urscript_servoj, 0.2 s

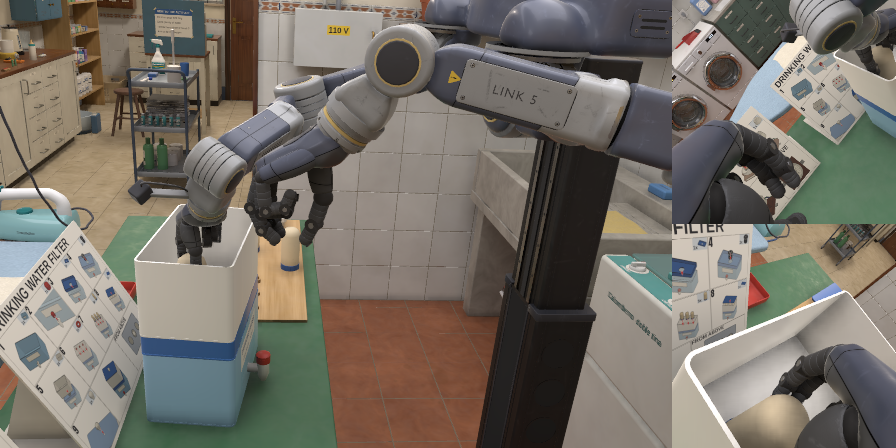R joints -21 74 -84 38 48 -105 130, 543 42 286, 1 0 -100, 31 -95 0, 43, tips 16 17 125, 24 75 125, 6 75 125, -10 43 56, -22 42 51. L joints 98 93 -77 119 98 -63 1, 391 325 470, 0 -1 -100, -94 35 0, 20, tips 15 -30 124, 24 -65 126, 6 -65 126, -10 -40 66, -21 -39 59. Torso joints 820. Base. Camera 418 972 740, -11 -92 -37, -99 10 6
servoj([-0.3751, 1.2939, -1.4737, 0.6555, 0.8326, -1.8347, 2.2721]) # right
rq_move(141) # right
set_thumb([0.016, 0.017, 0.125]) # right
set_index([0.024, 0.075, 0.125]) # right
set_middle([0.006, 0.075, 0.125]) # right
set_ring([-0.010, 0.043, 0.056]) # right
set_little([-0.022, 0.042, 0.051]) # right
servoj([1.7129, 1.6183, -1.3494, 2.0689, 1.7119, -1.0946, 0.0235]) # left
rq_move(203) # left
set_thumb([0.015, -0.030, 0.124]) # left
set_index([0.024, -0.065, 0.126]) # left
set_middle([0.006, -0.065, 0.126]) # left
set_ring([-0.010, -0.040, 0.066]) # left
set_little([-0.021, -0.039, 0.059]) # left
set_torso([0.820])
set_base([0.000, 0.000, 0.0000])

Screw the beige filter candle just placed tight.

servoj([-0.3705, 1.2935, -1.4759, 0.6649, 0.8294, -1.8328, 2.2637]) # right
rq_move(176) # right
set_thumb([0.016, 0.017, 0.124]) # right
set_ring([-0.011, 0.043, 0.056]) # right
set_little([-0.021, 0.042, 0.051]) # right
rq_move(202) # left
set_base([0.000, 0.000, 0.0001])
